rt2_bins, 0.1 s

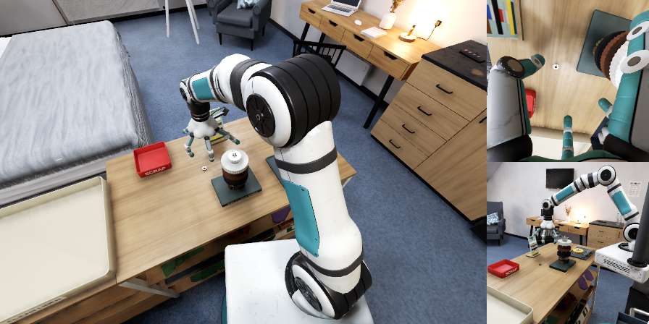R 554 272 207, 1 0 -100, -93 36 0, 120, tips 0 -68 147, 113 -37 129, 40 55 147, -40 55 147, -111 -36 131. Base. Head -5 54. Camera 15 181 821, 59 -6 -81, -9 -100 0

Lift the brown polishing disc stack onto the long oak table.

0 123 121 136 128 128 128 55 128 128 128 128 128 128 129 129 128 128 128 128 128 128 128 128 128 128 128 128
